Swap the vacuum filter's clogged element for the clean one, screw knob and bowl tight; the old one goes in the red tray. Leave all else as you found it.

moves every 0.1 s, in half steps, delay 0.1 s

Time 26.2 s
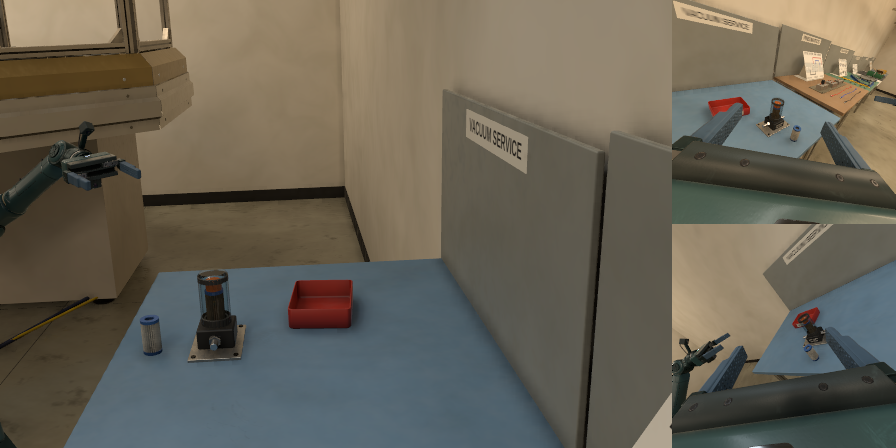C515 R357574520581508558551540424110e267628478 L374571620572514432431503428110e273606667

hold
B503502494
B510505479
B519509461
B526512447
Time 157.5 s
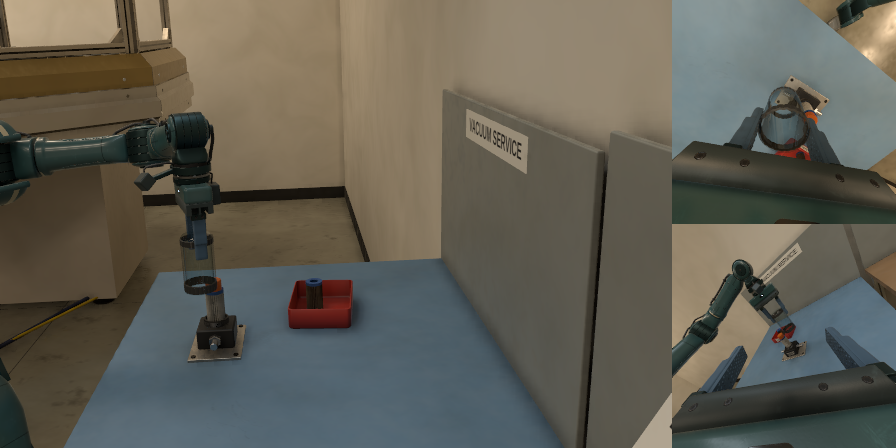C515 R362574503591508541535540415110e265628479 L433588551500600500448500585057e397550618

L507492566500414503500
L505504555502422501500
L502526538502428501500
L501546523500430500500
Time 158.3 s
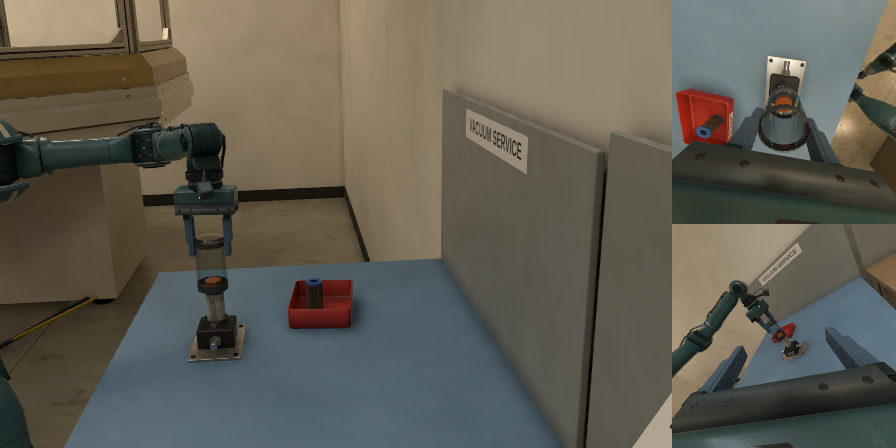C515 R362574503591508541535540415110e264627480 L434603567500600500401500487057e394557630

L500544500500476500500
L500534500
L500518500
L500506500
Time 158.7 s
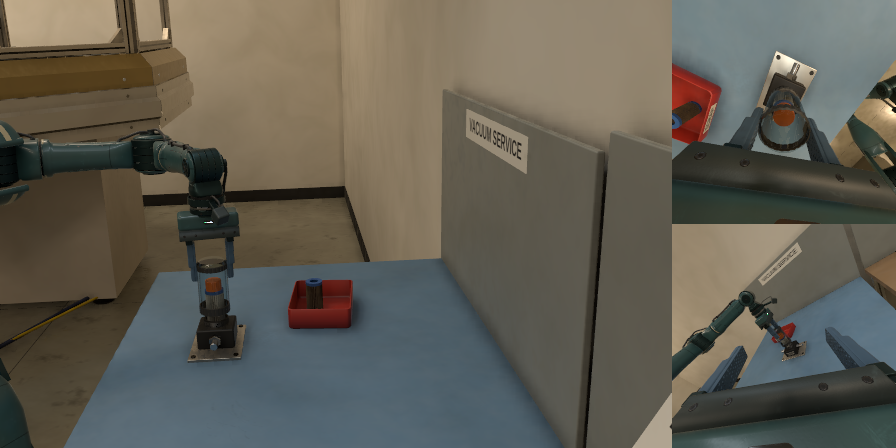C515 R362574503591508541535540415110e265628479 L434610567500600500403500476057e394559630

hold
hold
L500502503500514500500
L500504503500532500500
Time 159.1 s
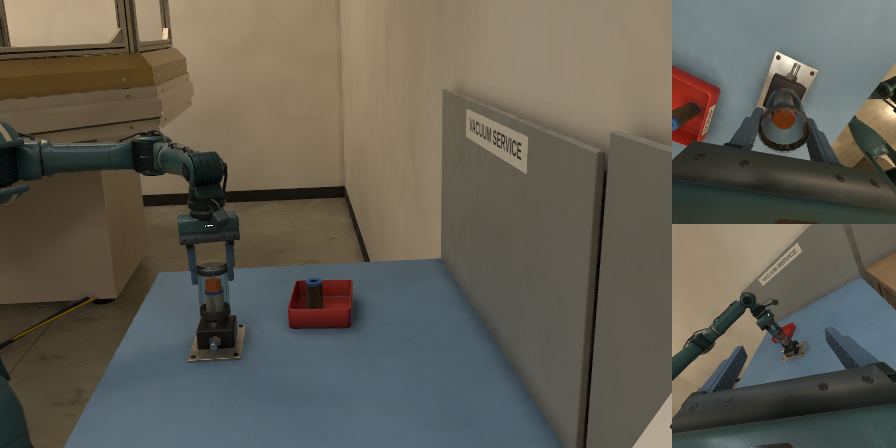C515 R362574503591508541535540415110e265628479 L434611567500600500402500480057e394559630

L500506503500564500500
L500508500500592500500
L501510498499606502500e499498502
L501508498499610502500
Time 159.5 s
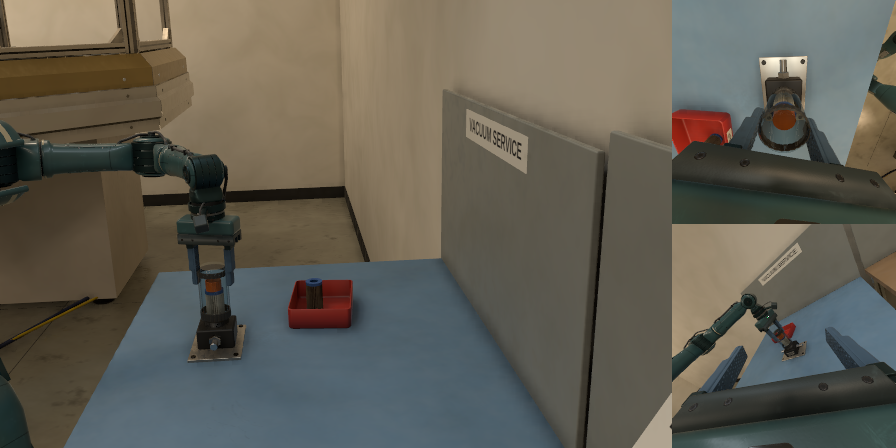C515 R362574503591508541535540415110e265628479 L434613567500600500412500547057e394560630

L502510501500612500500
L500510500500612500500
L502506501500612500500
L502506501500612500500e501496498
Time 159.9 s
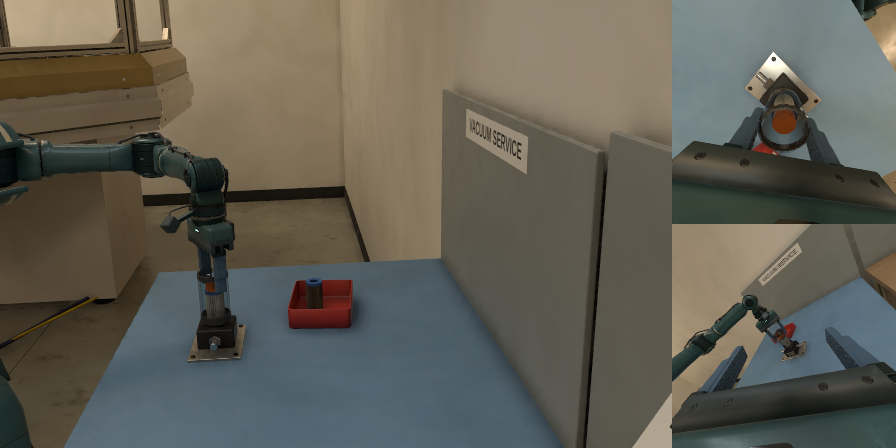C515 R362574503591508541535540415110e265628479 L434614567500600500463500593057e394560630

L503506500500612500500
L503506500500612500500
L501506498500610500500
L501506498500612500500e499498502
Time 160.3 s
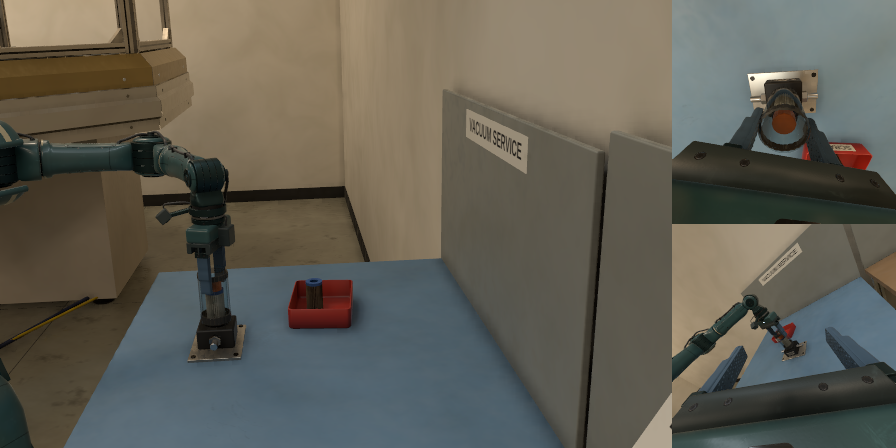C515 R362574503591508541535540415110e265628479 L434614566500600500541500591057e394560630

L501506498498612499500
L501506498498612499500
L501506498499612502500
L500506500499612502500e500500500
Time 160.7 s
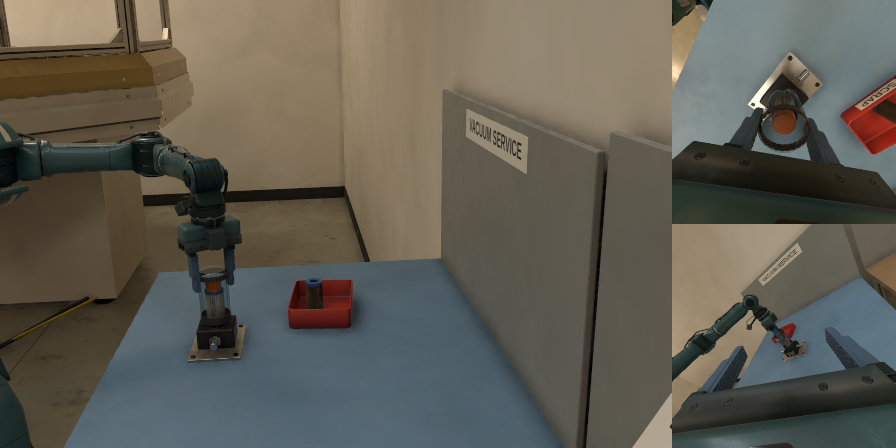C515 R362574503591508541535540415110e265628479 L434614566500600501594500533057e394560629

L498506499499612502500
L498506499499612502500
L498506499499612502500e500500500
L498506499499612502500
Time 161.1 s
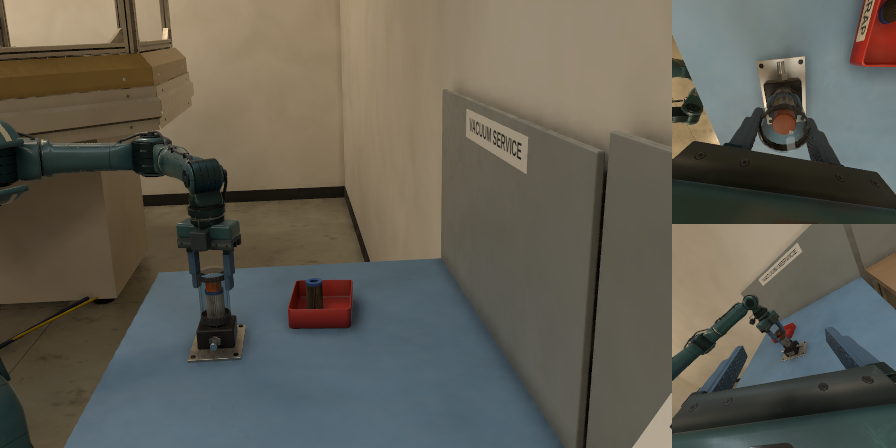C515 R362574503591508541535540415110e265628479 L434614566501600501589500455057e394559630

L498506499499612502500
L497506500499612502500e499496504
L497506500499612502500
L499504502500612503500
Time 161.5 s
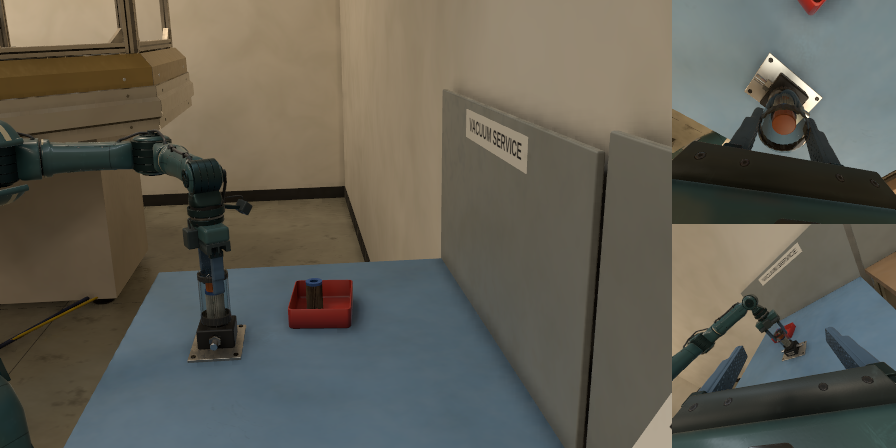C515 R362574503591509541535540415110e265628479 L434614566501600500530500405057e394559630

L499504502500612503500
L499504502500612503500
L499504502500612503500e499496502
L499504502500604503500
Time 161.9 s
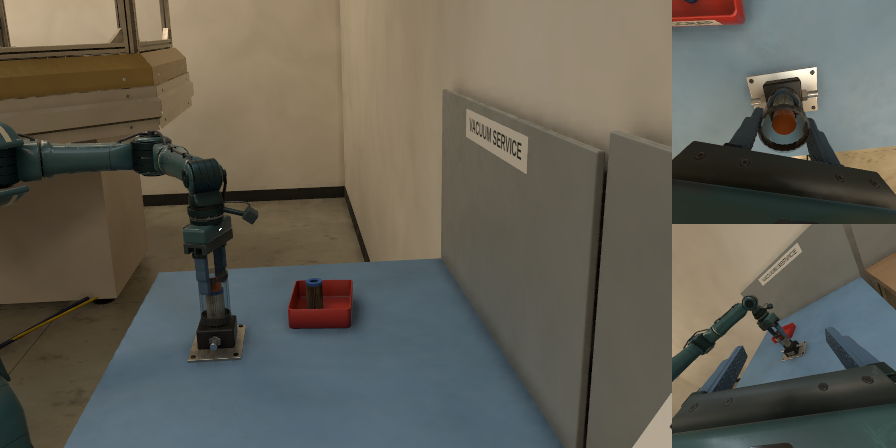C515 R362574503591508541535540415110e265628479 L434614567501600500452500412057e394559631

L499504502500568503500
hold
hold
hold
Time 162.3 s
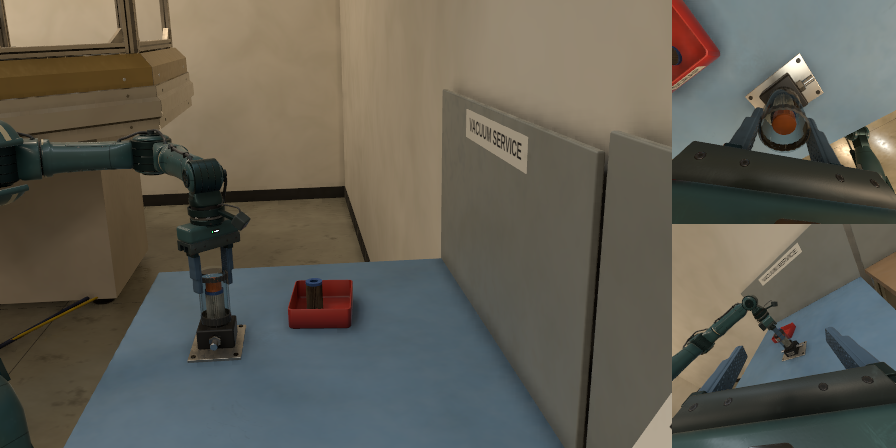C515 R362574503591508541535540415110e265628479 L434614567501600500428500431057e394559631

L500504500500500503510
L500502500500492503500
L500502500500454503500
L501498498502412501500
L500498500500388500500e501498498
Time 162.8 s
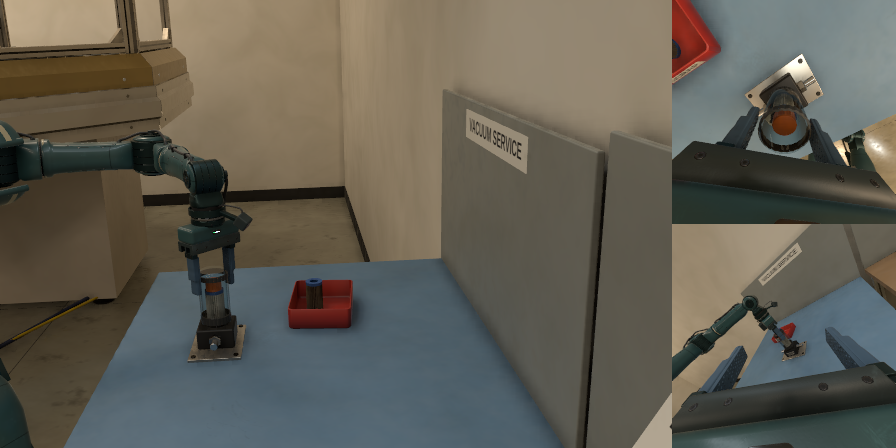C515 R362574503591508541535540415110e265628479 L434614567500600500453500412067e394559630

L500500500500384500500
L500500500500384500500
L500500500502386501500
L500500500500384500500e502498497
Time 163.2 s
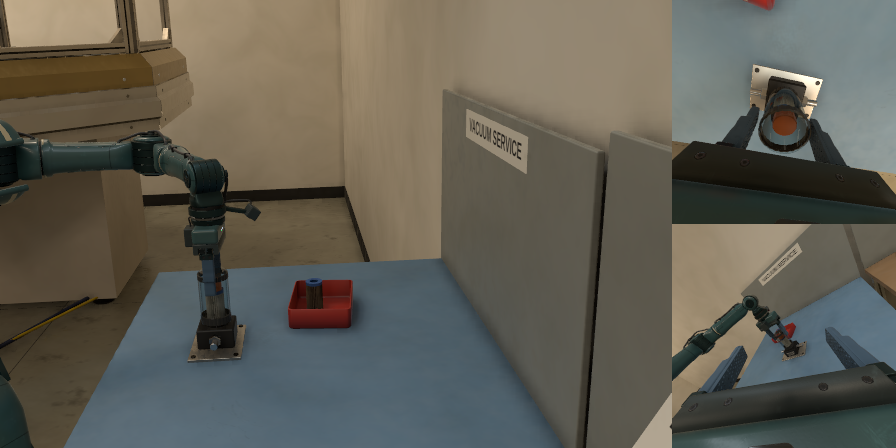C515 R362574503591508541535540415110e265628479 L434614567500600500534500406067e394560630

L500500500500384500500
L500500500500384500500
L500500500502384501500
L500500500502384501500e501494498
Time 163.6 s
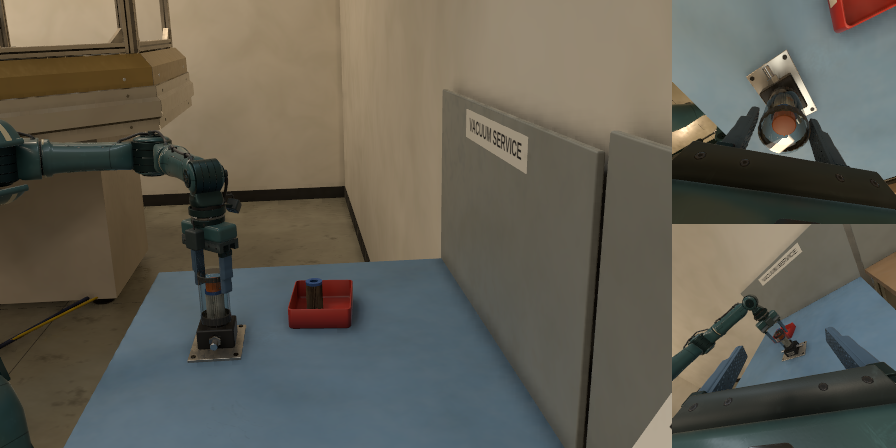C515 R362574503591508541535540415110e265628479 L434614567500600500588500452067e394560630

L500500500500384500500
L500500500500384500500
L500500500500384500500
L500500500502384501500
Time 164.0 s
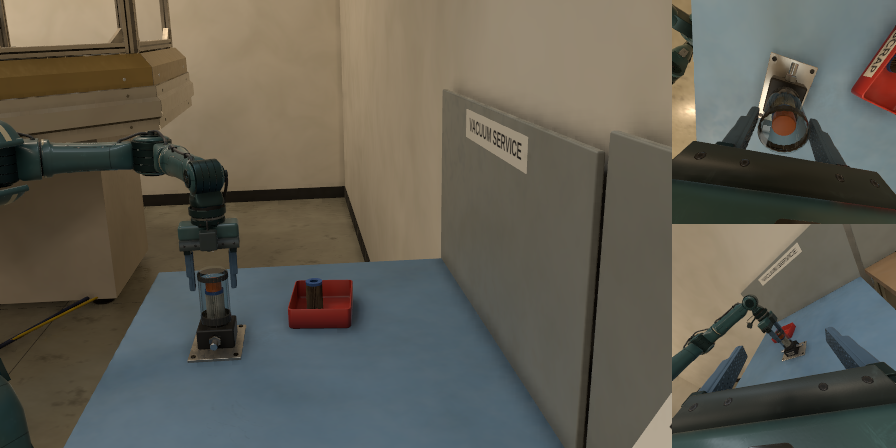C515 R362574503591508541535540415110e265628479 L434614567500600500594500533067e394560630

L500500500502384501500e499496502
L500500500500384500500
L500500500500384500500
L500502500500384500500
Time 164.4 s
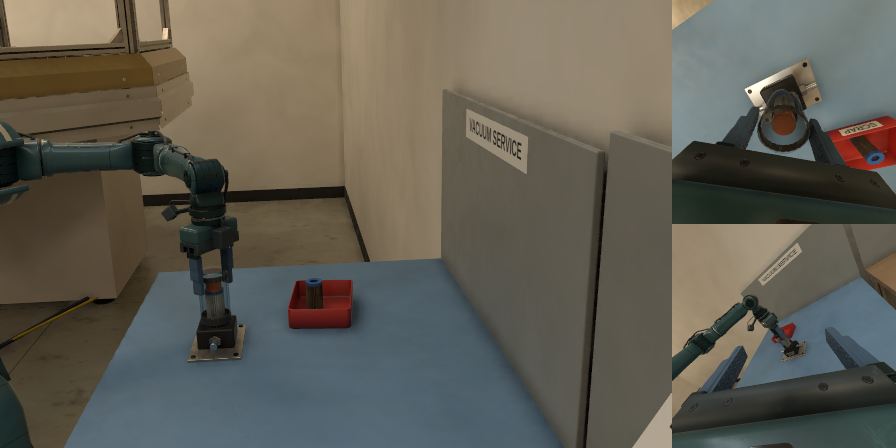C515 R362574503591508541535540415110e265628479 L434614567500600500529500596067e394560630

L500500500502384501500
L500500500500384500500e501500498
L500500500500384500500
L500500500500384500500
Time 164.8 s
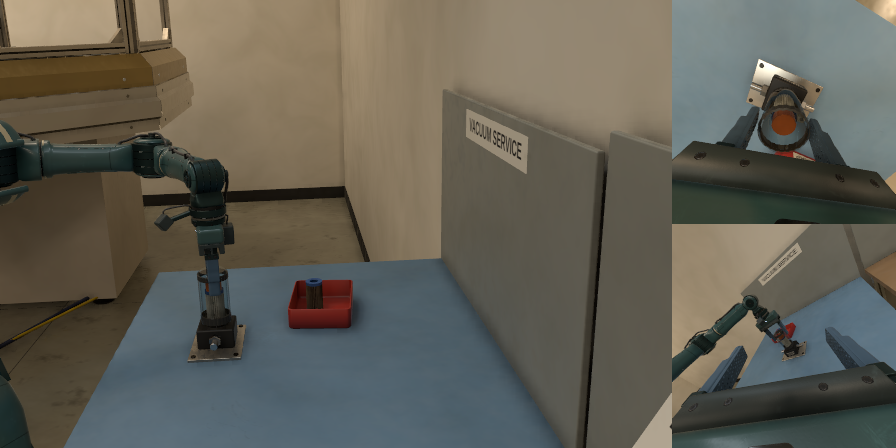C515 R362574503591508541535540415110e265628479 L434614567500600500457500590067e394560630

L500500500500392500481e501500498
L500500500500430500500
L500500500500480500500
L500500500500542500500
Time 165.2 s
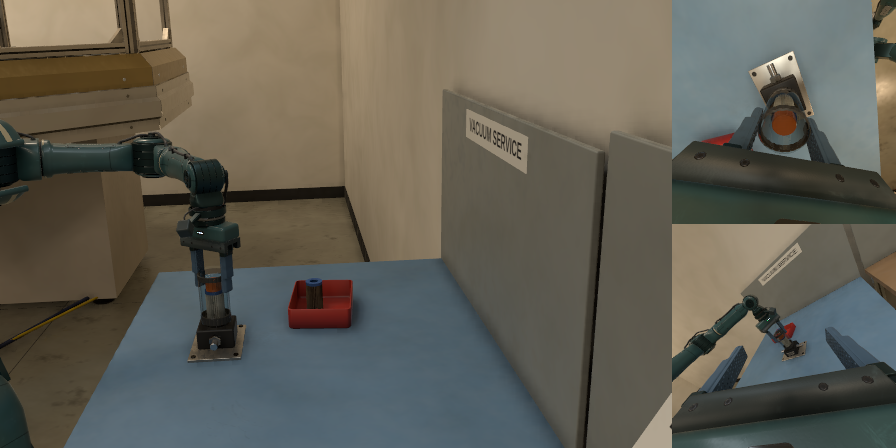C515 R362574503591508541535540415110e265628479 L434614567500600500413500549057e394560630

L500500500500590500500
L500500500500612500500e501496498
L500500500500616500500
L500500500500616500500
